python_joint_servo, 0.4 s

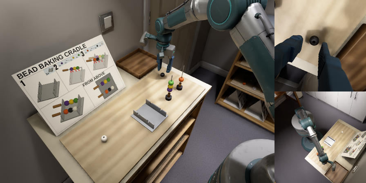R joints 39 54 70 0 54 51, 571 -429 66, 1 0 -100, 100 0 1, 38. Torso joints 227. Camera 306 313 661, 35 -61 -71, -88 -48 -2
arm.servo_j([0.672, 0.948, 1.229, 0.004, 0.951, 0.893])
arm.gripper.move(0.038)
torso.move(0.227)

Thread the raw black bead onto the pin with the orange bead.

arm.servo_j([0.672, 0.989, 1.240, 0.004, 0.898, 0.892])
